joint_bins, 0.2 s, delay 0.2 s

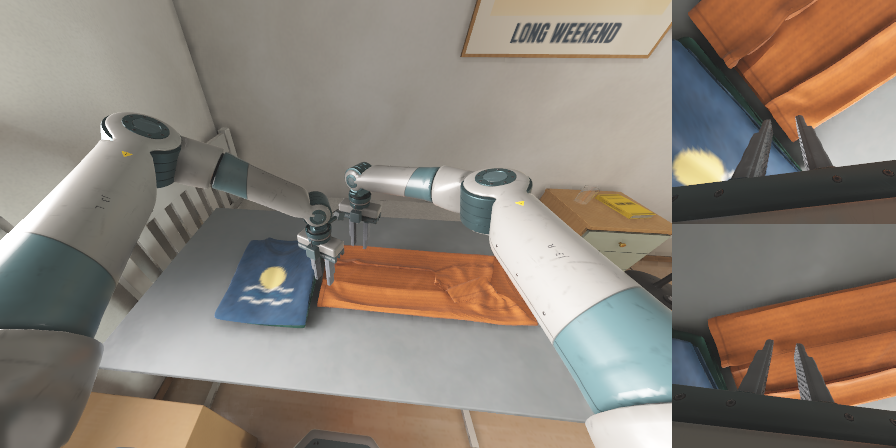R joints 90 5 -108 58 100 -79 -107, 715 -22 85, -6 -6 -100, -35 -93 8, 33. L joints 102 21 -125 102 100 -55 45, 566 86 71, -6 -6 -100, -47 -88 8, 36. Torso joints 668. Base. Camera 142 9 662, 76 7 -65, 9 -100 0

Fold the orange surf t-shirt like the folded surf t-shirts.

125 110 123 107 130 129 106 59 124 132 132 133 116 127 162 64 129 128 128 128
